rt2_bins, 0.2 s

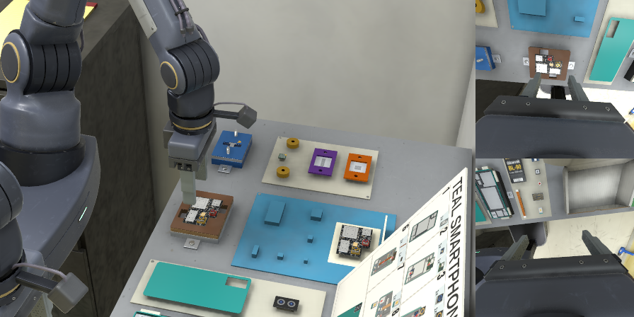R 348 -394 229, 0 0 -100, 0 -100 0, 110. L 372 101 89, 0 0 -100, 4 -100 0, 55. Base. Camera 711 -809 879, -22 76 -60, 96 28 0

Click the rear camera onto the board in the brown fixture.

0 128 128 128 128 128 128 0 118 135 147 128 128 128 40 128 128 128
